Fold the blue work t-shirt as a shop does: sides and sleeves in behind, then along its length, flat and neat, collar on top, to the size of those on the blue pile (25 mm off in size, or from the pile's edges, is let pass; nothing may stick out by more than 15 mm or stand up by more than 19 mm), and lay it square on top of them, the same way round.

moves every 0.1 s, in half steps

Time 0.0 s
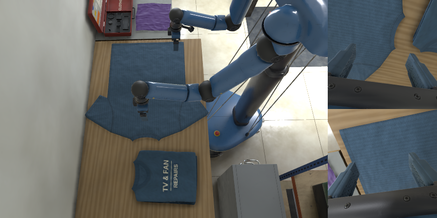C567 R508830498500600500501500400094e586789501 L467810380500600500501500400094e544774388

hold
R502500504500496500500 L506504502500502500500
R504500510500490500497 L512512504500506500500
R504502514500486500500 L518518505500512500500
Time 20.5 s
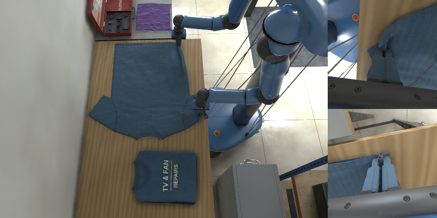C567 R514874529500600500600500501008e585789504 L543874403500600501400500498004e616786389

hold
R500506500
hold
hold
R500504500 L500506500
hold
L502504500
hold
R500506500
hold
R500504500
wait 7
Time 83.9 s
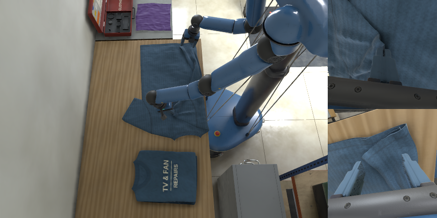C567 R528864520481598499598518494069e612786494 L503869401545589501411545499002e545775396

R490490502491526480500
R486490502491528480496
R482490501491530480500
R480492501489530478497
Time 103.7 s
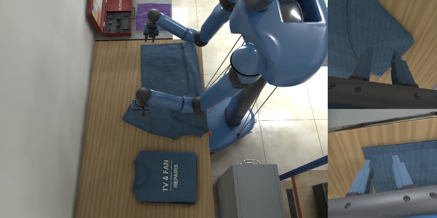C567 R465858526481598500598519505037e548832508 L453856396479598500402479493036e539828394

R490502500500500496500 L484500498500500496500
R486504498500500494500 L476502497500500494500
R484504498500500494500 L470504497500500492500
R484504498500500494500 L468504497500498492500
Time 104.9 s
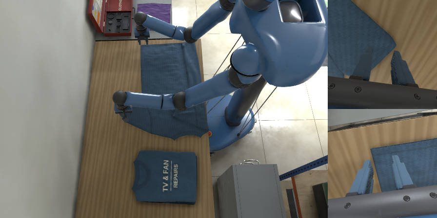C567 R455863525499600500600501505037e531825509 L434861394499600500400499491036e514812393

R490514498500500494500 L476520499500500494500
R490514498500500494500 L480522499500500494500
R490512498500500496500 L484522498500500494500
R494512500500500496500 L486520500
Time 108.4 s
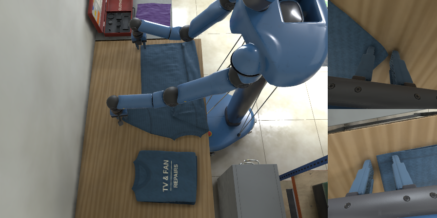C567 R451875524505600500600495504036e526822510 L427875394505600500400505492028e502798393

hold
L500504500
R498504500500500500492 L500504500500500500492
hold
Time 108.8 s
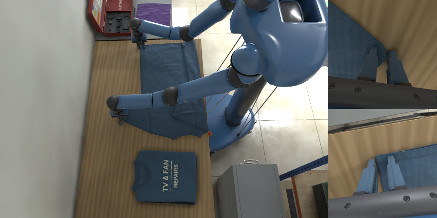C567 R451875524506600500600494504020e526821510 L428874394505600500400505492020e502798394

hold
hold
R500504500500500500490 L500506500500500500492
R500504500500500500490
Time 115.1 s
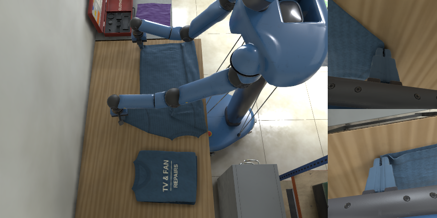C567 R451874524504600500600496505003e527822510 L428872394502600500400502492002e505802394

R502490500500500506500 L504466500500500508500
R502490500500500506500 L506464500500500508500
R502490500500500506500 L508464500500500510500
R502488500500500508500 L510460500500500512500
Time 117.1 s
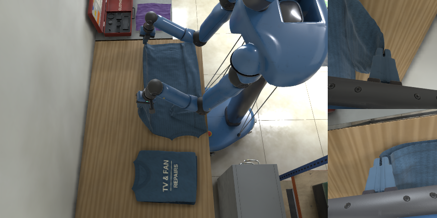C567 R457861524474597499596526505002e546831508 L457831396457590499410457492002e543830394

R508492500500500508500 L540484503500500510500
R508492500500500506500 L538488501500500510500
R508494500500500504500 L534490501500500510500
R508496500500500504500 L530490503502500508500
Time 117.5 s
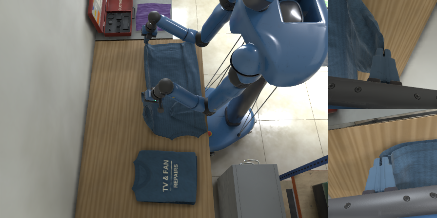C567 R459860525469595499595531505002e549832507 L466828397449586499414449492002e552833394

R506496500500500504500 L524492503500500506500
R504498500 L514496500
R502498500500500502500
hold
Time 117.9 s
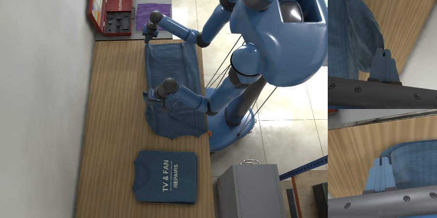C567 R460859525467594499594533505002e551833507 L468827397447585499415447492002e556834394

R498500500
hold
hold
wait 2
B499500500
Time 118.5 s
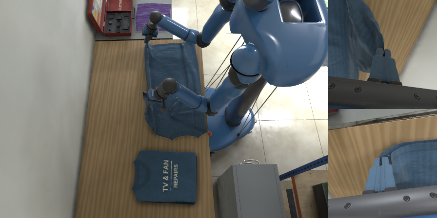C567 R460859525467594499594533505002e551833507 L468827397448585499415448492002e556834394

B491500500
B476499500
R506496500 B460499500
B453499500
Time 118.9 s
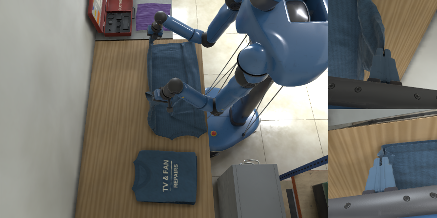C567 R467860525468595499595532505002e560833507 L476829397448586499415448492002e565834395

B454499500
B465498500
B482499500
hold
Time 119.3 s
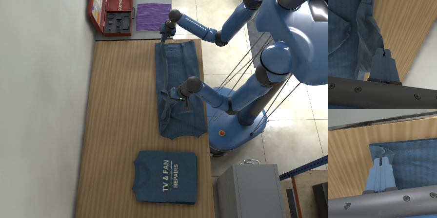C567 R487858526466594499594534505002e577833508 L496826398447585499416447492002e581834395

hold
hold
hold
hold
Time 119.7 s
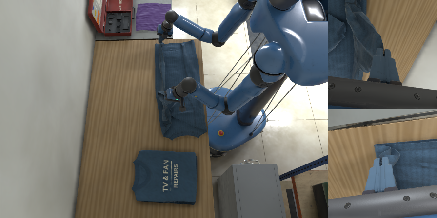C567 R483859526467595499594533505002e575833508 L492828398448585499415448492002e580834395

hold
hold
hold
hold
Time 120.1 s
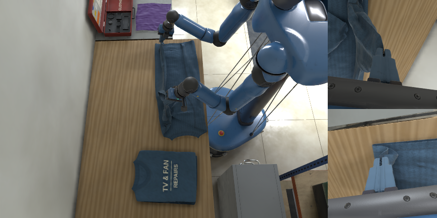C567 R484859526467594499594533505002e576833508 L493828398448585499415448492002e580834395

hold
hold
hold
hold
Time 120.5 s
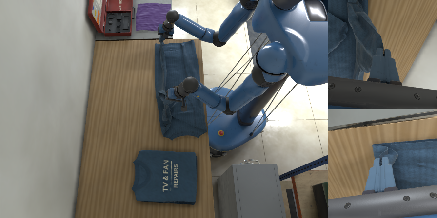C567 R484859526467594499594533505002e576833508 L493827398447585499415448492002e580834395

hold
hold
hold
hold
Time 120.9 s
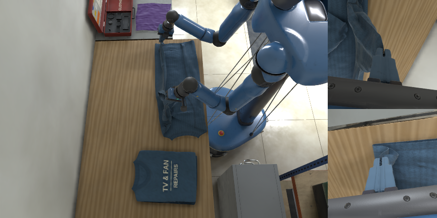C567 R484859526467594499594533505002e576833508 L493827398448585499415448492002e580834395

L502498500
R502500500 L510500500
R504502500500500502500 L518504501500500498500
R506502500500500504500 L524504503
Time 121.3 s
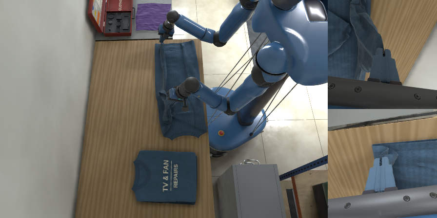C567 R485860526466594499594534505002e576833508 L495828398448586499415448492002e582834395

R506502500500500504500 L528504503500500498500
R508504500500500504500 L532508503500500496500
R508504500502500504500 L534510503500500496500
R506504502502500504500 L534514503500500496500
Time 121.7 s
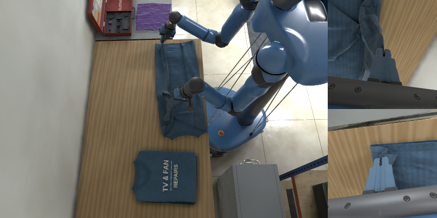C567 R486860526463593499593537505002e580834507 L503830399450587499413451492002e587835395

R506506502500500506500 L536516505502500496500
R508506500500500506500 L536518505502500496500
R508506500500502506500 L536518503500500496500
R506508500500502506500 L534522503500500496500
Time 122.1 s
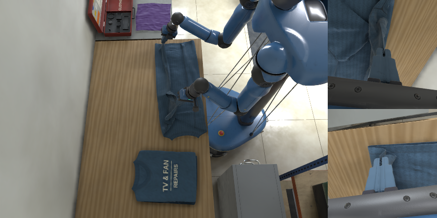C567 R488862526459591499591541504002e584835506 L511834400453588499412453492002e596836395

R506508500500500506500 L534528503
R506508500500500506500 L534532503500500498500
R506508500500500506500 L532536503500500498500
R504508502502500506500 L530538503500500498500
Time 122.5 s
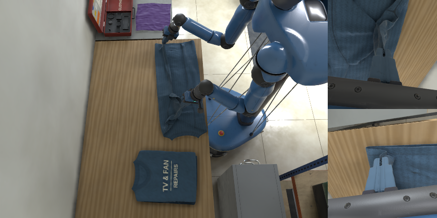C567 R489864526455589499589545504002e588835505 L518842400455589500411455492002e607836393

R506510502500500506500 L528540503500500498500
R504510500500500506500 L526540503500500498500
R504510500500500506500 L524538501
R504510500500500506500 L522536501
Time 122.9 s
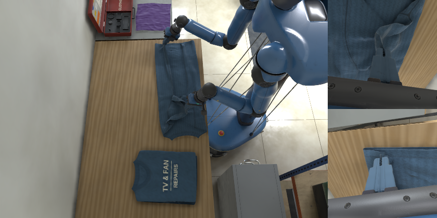C567 R490866526451587499587549504002e592836504 L523851401456590499411456492002e619835392

R502510500 L520536503500500502500
R502508500500500504500 L516536502
R504508500500500504500 L514536500500500502500
R502508500500500504500 L514534500500500502500
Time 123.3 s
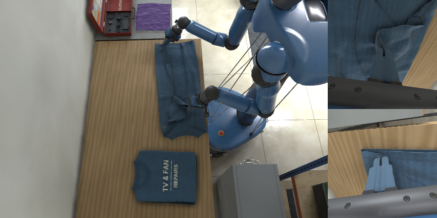C567 R490868526448586499586551504002e595836503 L527859401455589499411455492002e627832390

R502508500500500504500 L512530500
R502508500500500504500 L510528500500500502500
R500506500 L510526500
R500506500502500502500 L508522500500500502500
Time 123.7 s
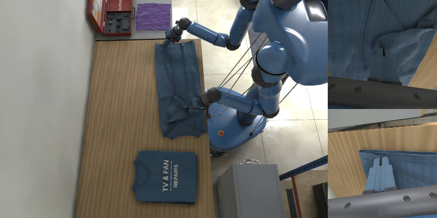C567 R490870526446584499584553504002e596836503 L529865401454589499412454492002e633830389

R500504500 L504518502
R502502500500500502500 L502510502
hold
R500500500
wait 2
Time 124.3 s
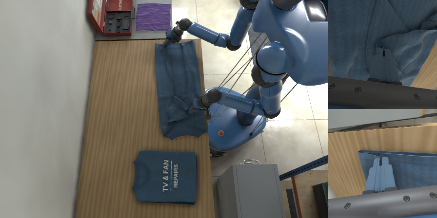C567 R491871526446584500584554504002e597836503 L530867401453589499412454492002e634830388

R500498500 L502496500
R502498500 L506492500
R504496500 L508490500
R506498500 L510492500500500502500
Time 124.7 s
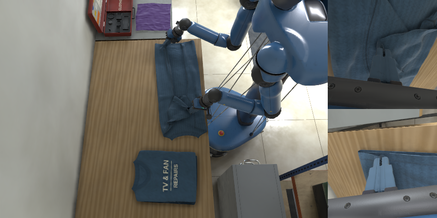C567 R491870526445584500584554504002e598836502 L530866401453588499412454492002e635829388

R506498500 L510494500
R506498498500498500500 L510494500
R506500498 L510496500
R506502500500500502500 L510500500500502500500
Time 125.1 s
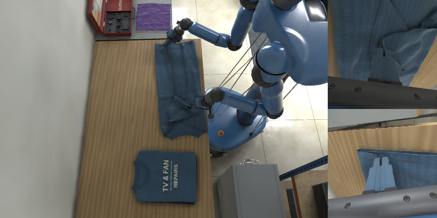C567 R492870526446584499584554505002e599836502 L533864402453588499412453492002e637828387

R506502500500500504500 L512504500
R506502500 L512508500
R504502500500500502500 L508510500
R504502500500500502500 L506510500
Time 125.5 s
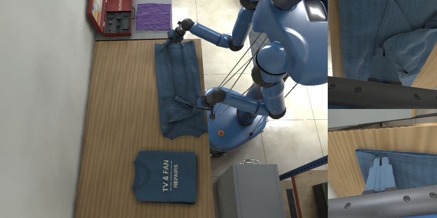C567 R493871526444583499583556505002e601836501 L535866402453588500412453492002e640827386

R502504500500500502500 L506510500
R502504500 L506508500
L504504500
hold
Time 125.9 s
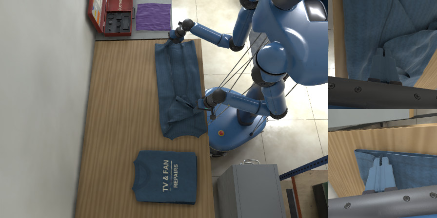C567 R494871526443582499582557505002e602836501 L536868402453588500412453492002e641826386

L500500500
hold
hold
L494492500
L490486500
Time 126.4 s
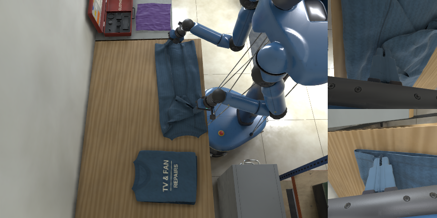C567 R494871526443582499582557505002e602836501 L535867402453588500412453492002e641827386

L488482502500498498500
L486480502
L488478504500500498500
L492476504
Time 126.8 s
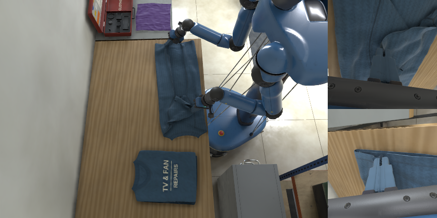C567 R494871526443582499582557505002e602836501 L533863402454589499411454492002e636829387

L492476506500500498500
L496478508
L498480510500500498500
L500482510
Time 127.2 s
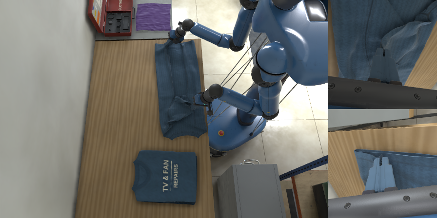C567 R494871526443582499582557505002e602836501 L532858404455590500411456492002e632830387

L508484514500500498500
L513488518
L514496512500500500500
L512504504500500502500
